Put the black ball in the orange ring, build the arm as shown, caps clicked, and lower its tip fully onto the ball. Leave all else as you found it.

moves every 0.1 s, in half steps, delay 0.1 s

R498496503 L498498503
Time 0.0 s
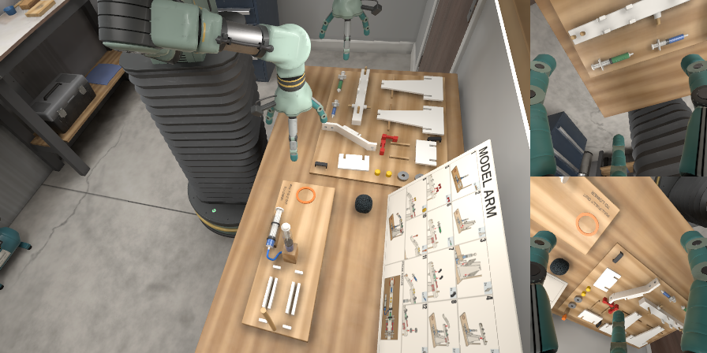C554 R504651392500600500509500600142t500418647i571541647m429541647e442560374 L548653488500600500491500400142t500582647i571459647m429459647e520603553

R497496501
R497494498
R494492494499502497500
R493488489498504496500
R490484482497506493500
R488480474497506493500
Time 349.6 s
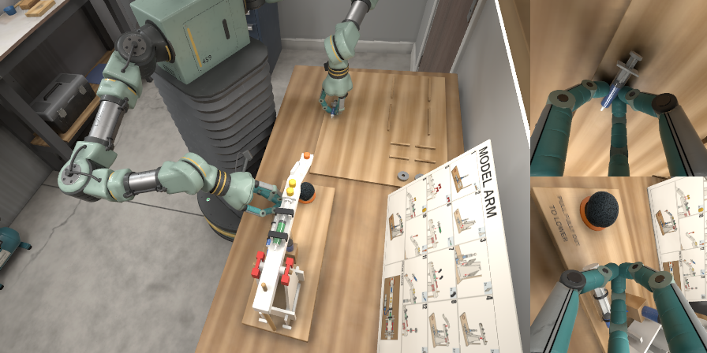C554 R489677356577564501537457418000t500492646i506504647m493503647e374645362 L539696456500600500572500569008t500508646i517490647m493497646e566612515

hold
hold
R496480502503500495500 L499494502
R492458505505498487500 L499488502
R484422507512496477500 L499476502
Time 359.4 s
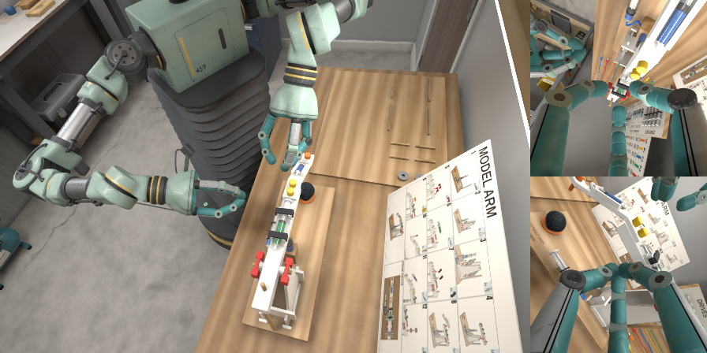C554 R463646333594534500514461409000t500492646i506504647m493504647e339640357 L490628339470579446574555538029t500522646i519489646m480489646e536595427

B541451428
B540452430
B536456435
B532462443
B526470455
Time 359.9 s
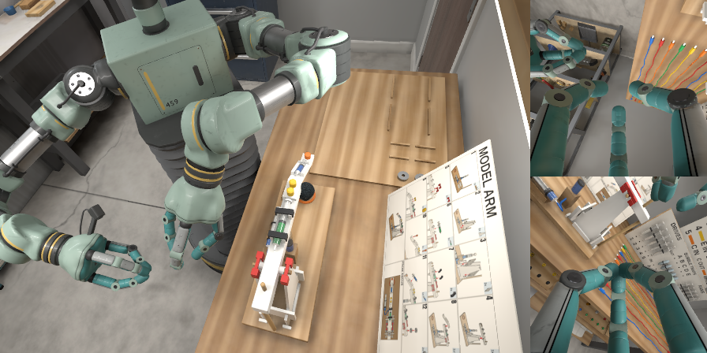C554 R420647300592534479493461408000t500492646i506504647m493504647e309640353 L448628300459579454582554520029t500522646i519489646m480489646e518594381

B518480469
B509491485
hold
hold
hold
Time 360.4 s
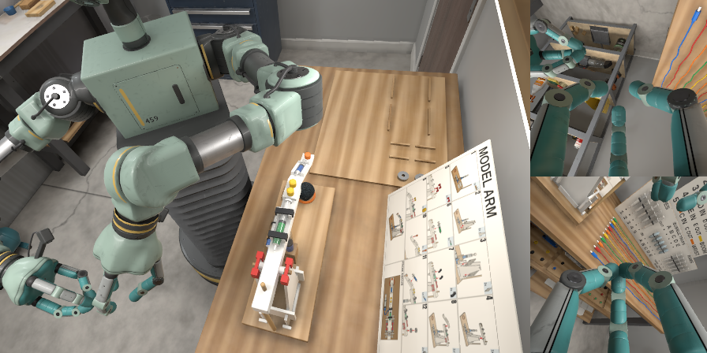C554 R401646291589534470484461409000t500492646i506504647m493504647e295640352 L429627288455579458583554512029t500522646i519489646m480489646e507594361

R496500495
hold
hold
hold
R505494508
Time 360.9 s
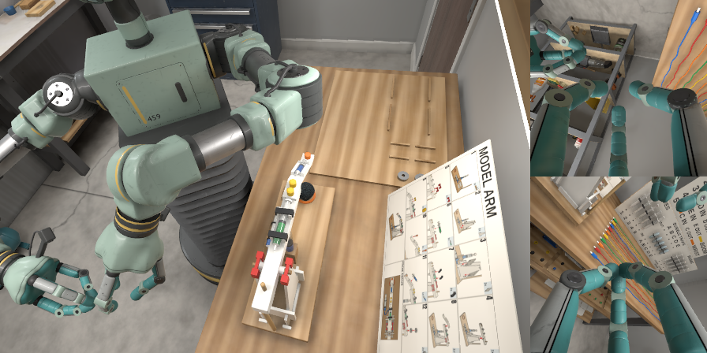C554 R401646290589534470484461409000t500492646i506504647m493504647e296640352 L428628287455579459583554512029t500522646i519489646m480489646e505595360

hold
hold
hold
L510498518501498498500t500503500i502499500m498499500
L524498538504498498500t500504500i504498500m497498500
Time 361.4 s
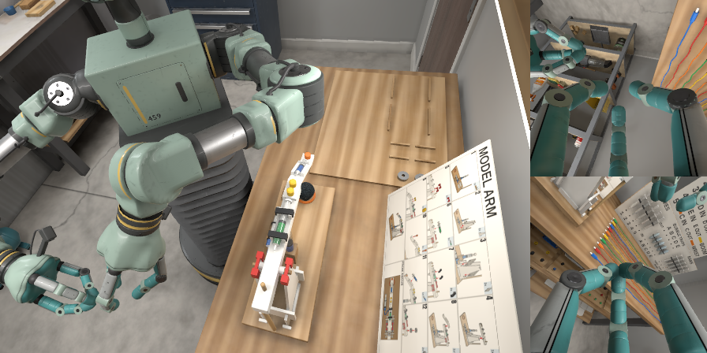C554 R401646290589534470484461409000t500492646i506504647m493504647e296640352 L429628288455579458583554512029t500522646i519489646m480489646e506595361

L547496570507496497500
L564496596509494496500
L575494617512492496500
L580496624515492495500
L580496627515492495500
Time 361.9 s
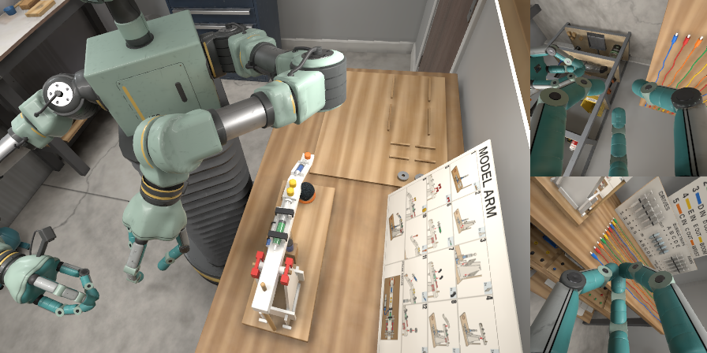C554 R401646290589534470484461409000t500492646i506504647m493504647e296640352 L438628302458582460584552518037t500526646i523487646m477487646e518592368

L583498626515492495500
L589498621515492495500
L598498612516492493500
L610498601514492492500
L618496591514492492500
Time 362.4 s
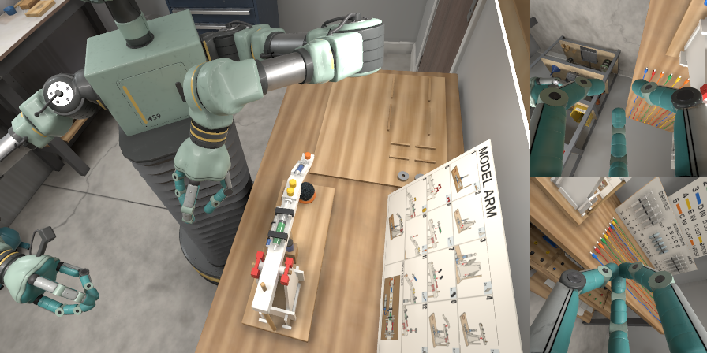C554 R401646290589534470484461409000t500492646i506504647m493504647e296640353 L456628328464587466584546528037t500526646i523487646m477487646e536590386

L624496585514490492500
L625496584514490492500e558506609
L625498584514490492500e553510613
L625498584513490494500e545514613
L625498584513490494500
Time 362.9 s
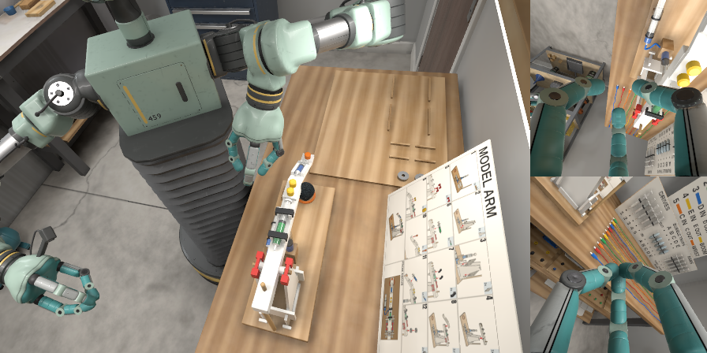C554 R401646290589534470484461409000t500492646i506504647m493504647e296640352 L483628347471592472584538538037t500526646i523487646m477487646e550591410

L626496582514492492500
L621498579512492491500
L617496577512492491500
L617498577512490491500
L620502576512490491500
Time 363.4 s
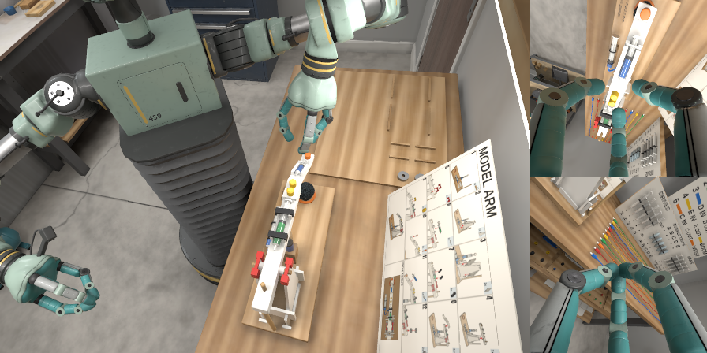C554 R401646290589534470484461409000t500492646i506504647m493504647e296640352 L509628364477595479583531547037t500526646i523487646m477487646e557597433

L618520568512490491500
L613542556512490491500
L605568539511488490500
L600590524511488490500
L596606518512490488500
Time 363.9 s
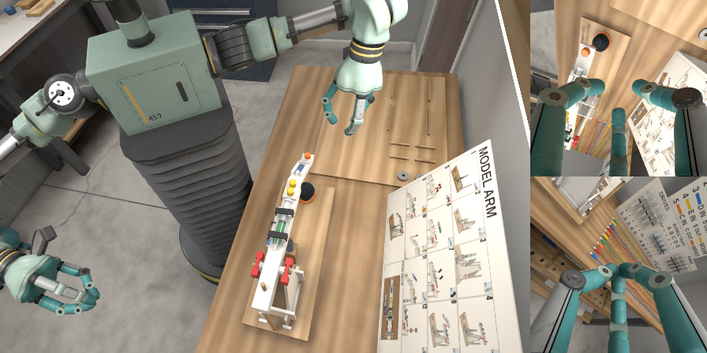C554 R402646290589534470484461409000t500492646i506504647m493504647e296640352 L534634378483597485580522555037t500526646i523487646m477487646e559606449

L595610517512490488500
L593612516512490488500
L593610516511488490500
L593612516509490489500
L593610516509490489500
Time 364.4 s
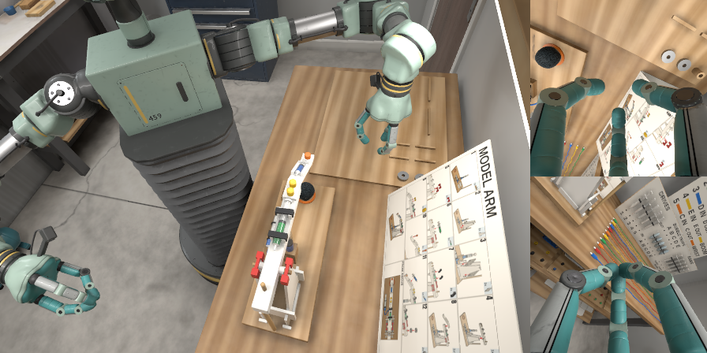C554 R402646290589534470484461409000t500492646i506504647m493504647e296640352 L557660382492599494576510564037t500526646i523487646m477487646e559615455

L591608515509490489500
L587602515509490489500e501506482
L569582513505492491500e501502482
L549558511504494493500e500500484
L526530506e500500488
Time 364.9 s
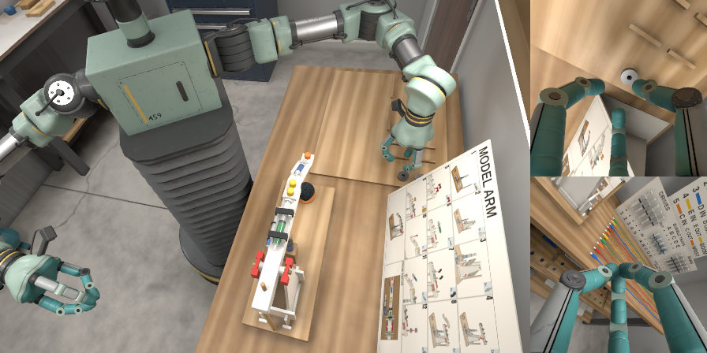C554 R402646290589534470484461409000t500492646i506504647m493504647e296640352 L575681385498600499573502569037t500526646i523487646m477487646e559617454

R498498503 Le501500491
hold
hold
hold
hold
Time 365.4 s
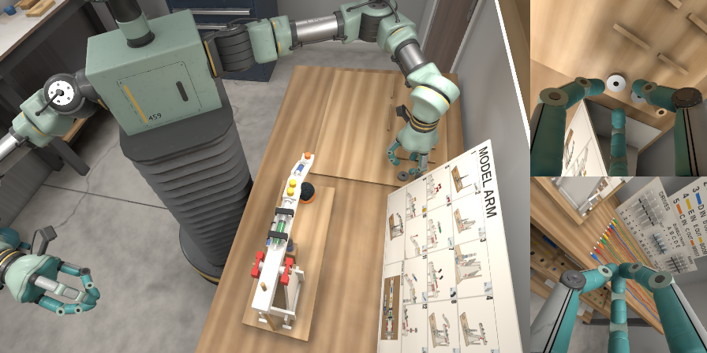C554 R402646290589534470484461409000t500492646i506504647m493504647e296640352 L578685386500600500572500570037t500526646i523487646m477487646e559617453

L497496501
L496496500
L494496499
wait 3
L500502500
L498510499498498499500
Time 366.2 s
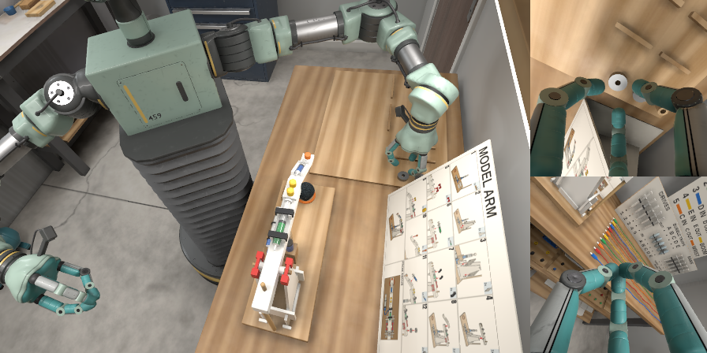C554 R402646290589534470484461409000t500492646i506504647m493504647e296640352 L578685385500600500572500570037t500526646i523487646m477487646e559617453

L498522496
L498532496
L499538495
L499538497
L498532499
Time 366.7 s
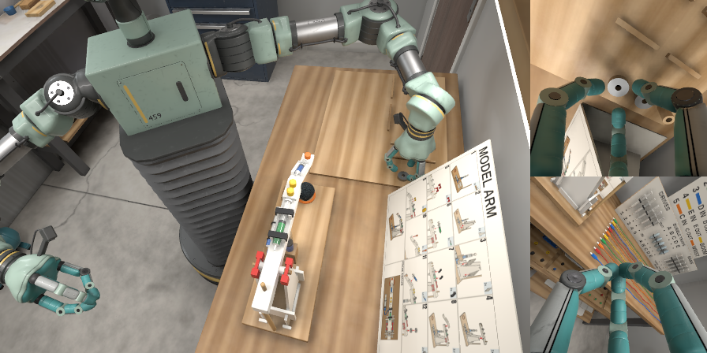C554 R402646290589534470484461409000t500492646i506504647m493504647e296640352 L578692384500600500571500570037t500526646i523487646m477487646e559618451

L499524502
L499514502
L499508502
hold
hold
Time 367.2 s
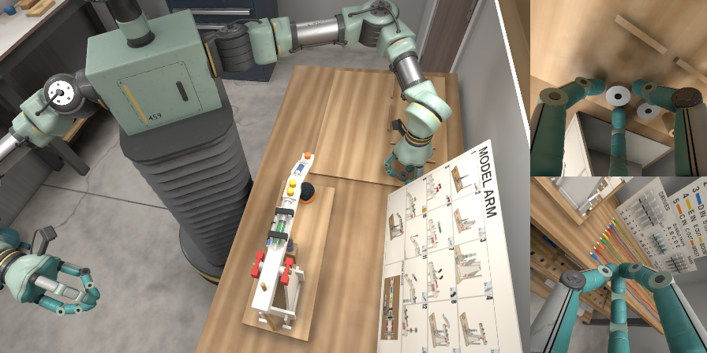C554 R402646291589534470484461409000t500492646i506504647m493504647e296640352 L578697384500600500571500570037t500526646i523487646m477487646e559619450

hold
Lt500496500i497502500m503501500
Lt500490500i491505500m509505500
Lt500497499i496502499m503502499
Lt500498500i498501500m501501500
Lt500498499i498501499m501501499
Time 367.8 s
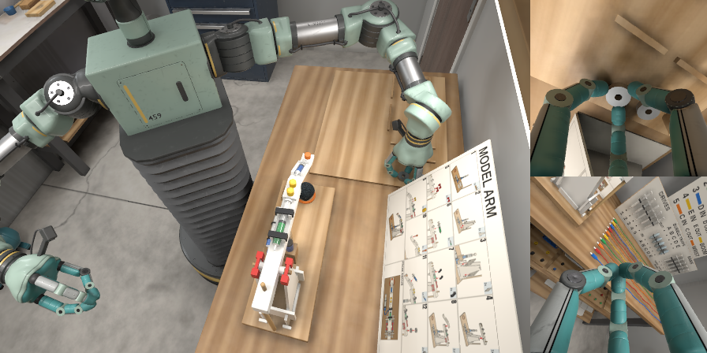C554 R402646290589534470484461409000t500492646i506504647m493504647e296640352 L578697384500600500571500570026t500521647i519489647m482489646e559619450

Lt500494499i493504498m506504498
Lt500494498i492504497m507504497
Li493504497
hold
hold
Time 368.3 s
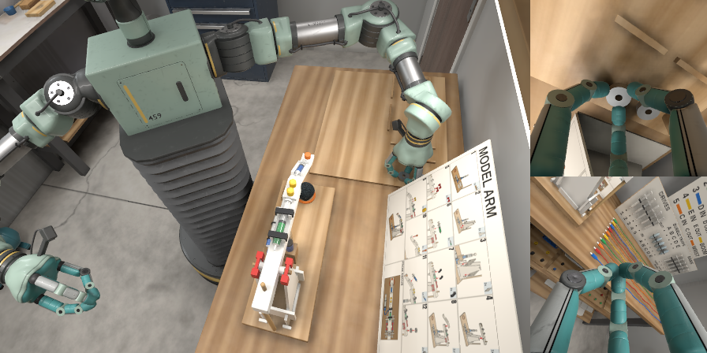C554 R402646290589534470484461409000t500492646i506504647m493504647e296640352 L578697384500600500571500570025t500520646i518490646m482490646e559619450

R512496503507500497500 L497492501
R530496504513502494500 L497486501
R560494505523502488500 L499474502
R582492507533502484500 L497462501
R604490509544504482500 L491440499
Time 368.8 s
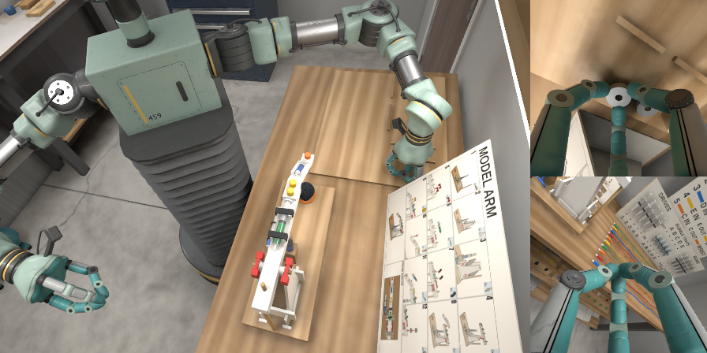C554 R410645291591532473482473405000t500492646i506504647m493504647e301643347 L578693384500600500571500570025t500520646i518490646m482490646e559618451

R618488510549504480500 L480422498
R627488510553504478500 L464406495
R630490512554502479500 L450394491
R629488510556502480500 L434384489
R627488510555502482500 L427376486
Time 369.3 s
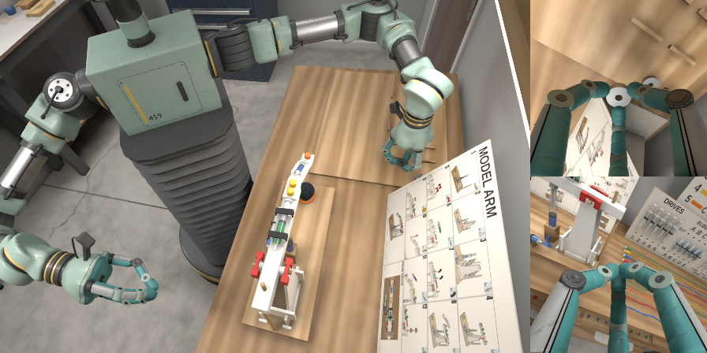C554 R438643293595527483479514403000t500492646i506504647m493504647e322650334 L570674382500600499571500570025t500520646i518490646m482490646e559616453

R618490510551502484500 L423376484e499460478
R606490510545502487500 L425378485
R582492507537502489500 L422378486
R559494507526500492500 L420374485
R530494504515500495500 L419372484500500500500
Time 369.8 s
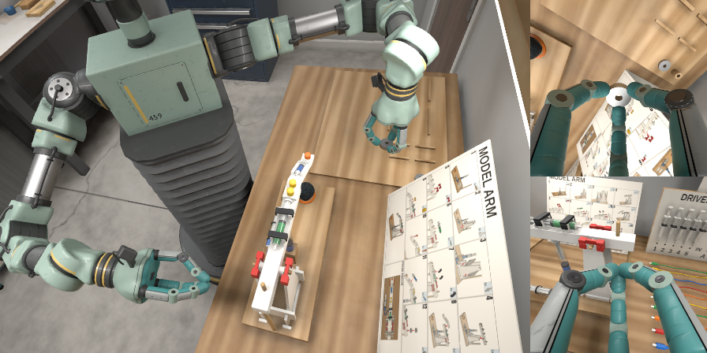C554 R459642295597523490480545413000t500492646i506504647m493504647e340653328 L556651379500600499571500570025t500520646i518490646m482490646e559609449

R511496504 L417374483
L416394473
L414416460
L409448439e480446413
L401472420e474454399
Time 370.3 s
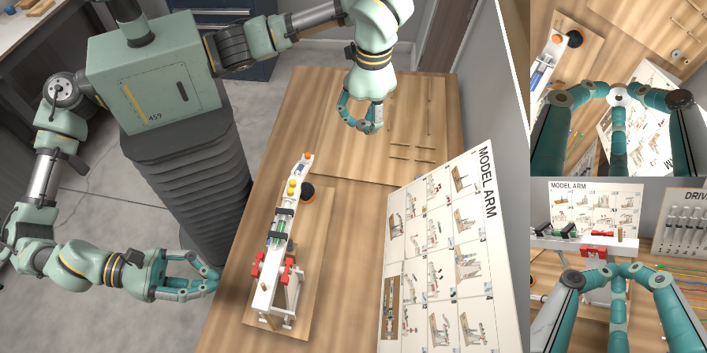C554 R461642295597522491481549415000t500492646i506504647m493504647e344654327 L538628372501600499571500570025t500520646i518490646m482490646e557595438

L398488409
L396496405
L394498404497500501500
L392498403
L392496400
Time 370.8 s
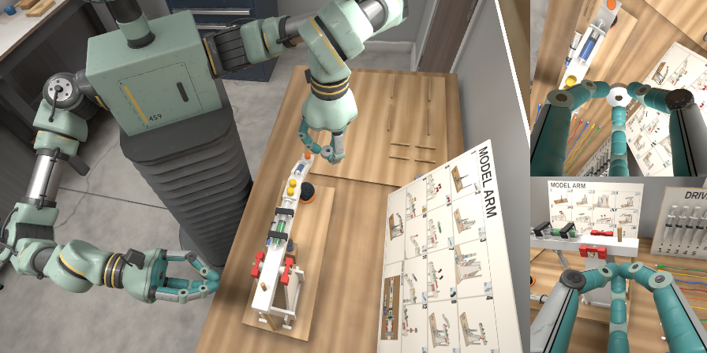C554 R461642295597522491481549415000t500492646i506504647m493504647e344654327 L517626352501600499571500571025t500520646i518490646m482490646e550587414

L393496399
L400498398
L410498397
L428498387497500501500
L444498376
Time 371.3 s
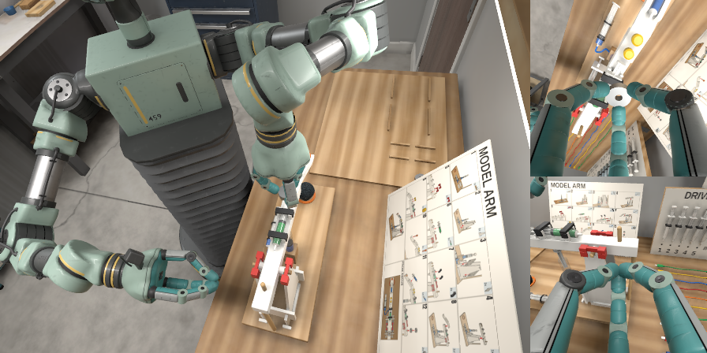C554 R461642295597522491481549415000t500492646i506504647m493504647e344654327 L496626329501600499571500571025t500520646i518490646m482490646e536584389

L456498371
L462498373
L467502380
L471506392
L481518423
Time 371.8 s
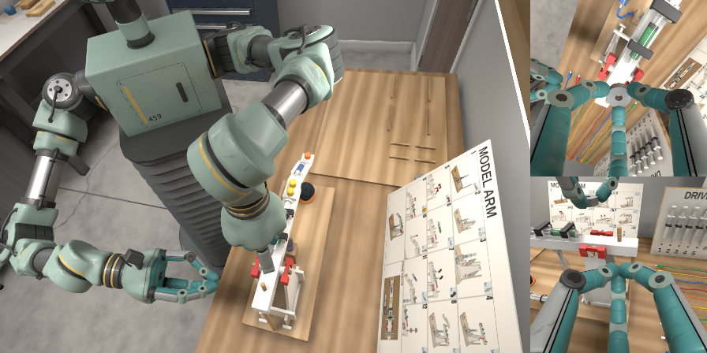C554 R461642295597522491481549415000t500492646i506504647m493504647e344654327 L486627299500600499571501571025t500520646i518490646m482490646e507583366

L490526454
L499526483
L502522497
R502496504 Lt500495498i494505497m507503498
hold
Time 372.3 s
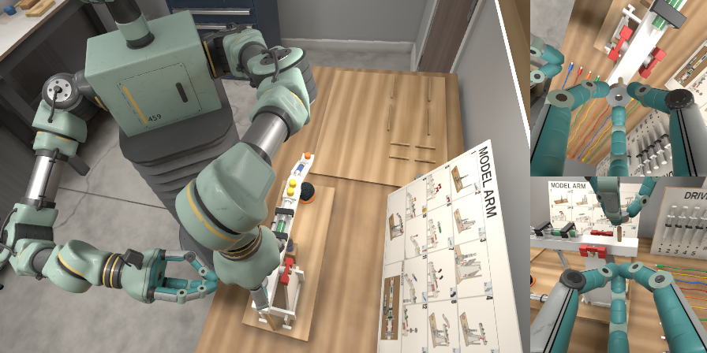C554 R461642295597522491481549415000t500492646i506504647m493504647e344654327 L485632293500600498571501571025t500520646i518490646m482490646e501587361

hold
L500498504498500499500
hold
hold
hold
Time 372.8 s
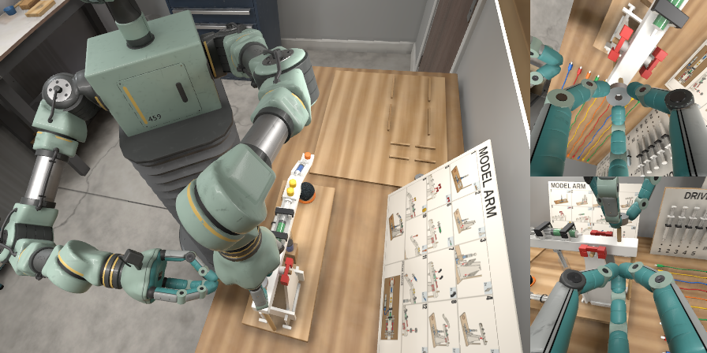C554 R461642295597522491481549415000t500492646i506504647m493504647e344654327 L484632293501600498571501570024t500520646i518490646m482489646e502587362

hold
hold
L503498507
hold
L502498508i493503497
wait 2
